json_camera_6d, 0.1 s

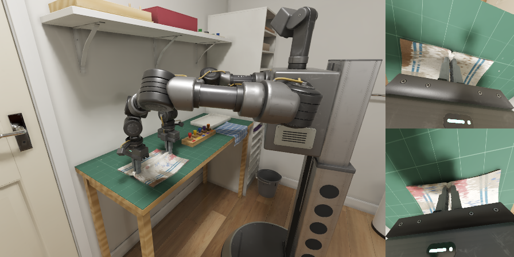R -126 120 990, -2 93 36, 84 21 -49, 8. L -243 183 817, -3 93 36, -84 -21 49, 5. Base. Camera 1263, 0 -94 -34
{"right": {"position": [-0.126, 0.120, 0.990], "rotation": [0.537, -0.294, 0.791, 0.843, 0.211, -0.494], "gripper": 0.008}, "left": {"position": [-0.243, 0.183, 0.817], "rotation": [-0.535, 0.288, -0.794, -0.845, -0.211, 0.492], "gripper": 0.005}, "base": [0.000, 0.000, 0.000]}

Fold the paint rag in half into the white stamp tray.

{"right": {"position": [-0.128, 0.087, 0.980], "rotation": [0.537, -0.295, 0.790, 0.838, 0.292, -0.461], "gripper": 0.007}, "left": {"position": [-0.245, 0.150, 0.807], "rotation": [-0.535, 0.290, -0.794, -0.839, -0.299, 0.456], "gripper": 0.006}, "base": [0.000, 0.000, 0.000]}
